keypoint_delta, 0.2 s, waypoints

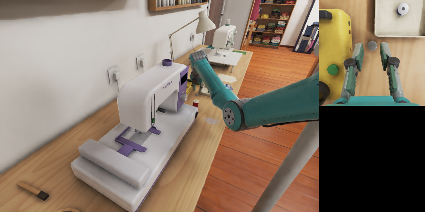R 241 487 931, 19 91 36, 89 0 -46, 30. Camera 538, 1 55 83, 100 -1 0

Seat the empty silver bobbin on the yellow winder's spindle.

R500511500
